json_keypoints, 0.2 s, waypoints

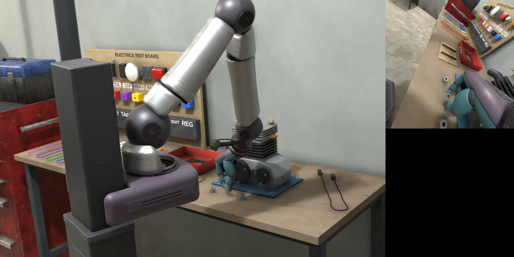R 374 127 835, 0 0 -100, 5 100 0, 5, tips 15 32 124, 16 59 125, 7 44 64, -10 41 57, -22 41 52. Base. Camera -523 -1169 1451, 50 82 -26, 84 -54 -7
{"arm": {"points": [373.8, 127.2, 955.2, 373.0, 114.8, 835.2, 374.2, 139.8, 835.2], "thumb": [15.1, 31.6, 123.9], "index": [15.7, 58.8, 125.4], "middle": [6.6, 44.4, 63.9], "ring": [-9.7, 41.1, 56.9], "little": [-21.6, 41.5, 51.6]}, "base": [0.0, 0.0, 0.000]}

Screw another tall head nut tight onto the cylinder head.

{"arm": {"points": [374.9, 127.7, 1018.6, 374.3, 117.7, 898.6, 374.7, 137.7, 898.6], "thumb": [16.0, 42.1, 121.1], "index": [17.1, 48.8, 122.2], "middle": [6.6, 45.1, 63.1], "ring": [-10.5, 41.8, 56.5], "little": [-21.4, 42.1, 51.3]}, "base": [-0.1, 0.1, 0.000]}
